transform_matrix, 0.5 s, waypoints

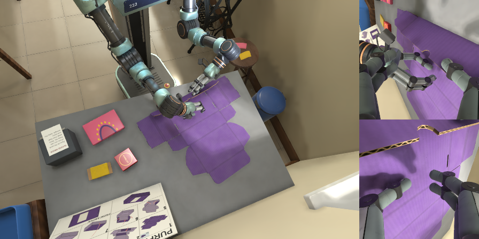R 595 -15 28, 13 63 -77, 8 76 64, 28, tips 0 -21 143, 12 24 146, -12 24 146. L 519 13 98, 18 -78 -60, -14 58 -80, 71, tips 0 45 146, 12 -43 147, -12 -43 147. Base. Camera 789 -351 895, -22 26 -94, 54 84 11
right matrix: -0.988 0.081 0.130 0.595 0.146 0.764 0.629 -0.015 -0.048 0.640 -0.767 0.028; gripper: 0.028; thumb: 0.000 -0.021 0.143; index: 0.012 0.024 0.146; middle: -0.012 0.024 0.146
left matrix: -0.975 -0.140 0.175 0.519 -0.224 0.579 -0.784 0.013 0.008 -0.803 -0.595 0.098; gripper: 0.071; thumb: 0.000 0.045 0.146; index: 0.012 -0.043 0.147; middle: -0.012 -0.043 0.147
base: 0.000 0.000 0.000

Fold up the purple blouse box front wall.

right matrix: -0.989 0.097 0.110 0.590 0.145 0.760 0.634 -0.012 -0.022 0.643 -0.766 0.008; gripper: 0.063; thumb: 0.000 -0.057 0.147
left matrix: -0.974 -0.138 0.181 0.542 -0.227 0.577 -0.785 0.013 0.004 -0.805 -0.593 0.079; thumb: 0.000 0.045 0.145
